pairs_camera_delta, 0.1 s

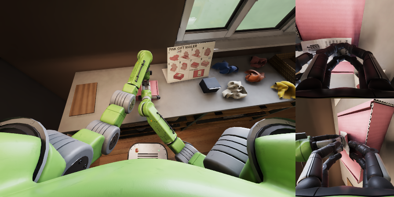R -11 -68 754, -2 -51 86, 2 86 51, 18, tips 18 -17 147, 18 17 147, -18 23 148, -18 -16 146. L -19 -127 816, 0 48 88, -3 -88 48, 0, tips 19 3 144, 18 -6 145, -18 -4 145, -18 5 145. Base. Head 0 60. Camera 740, 0 -50 -87

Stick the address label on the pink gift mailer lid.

R: position x=-1 y=+9 z=-5 rotation rx=-0.6 ry=+0.0 rz=+0.0 grip=-1 index index_x=+0 index_y=+0 index_z=+0 middle middle_x=+0 middle_y=-3 middle_z=-2 ring ring_x=+0 ring_y=+0 ring_z=+0 | L: position x=-1 y=+12 z=+13 rotation rx=-1.1 ry=+0.1 rz=-0.2 thumb thumb_x=+0 thumb_y=-24 thumb_z=-15 index index_x=+0 index_y=+36 index_z=-24 middle middle_x=+0 middle_y=+35 middle_z=-25 ring ring_x=+0 ring_y=-35 ring_z=-23 | base forward=+0 left=+0 turn_left=+0.0
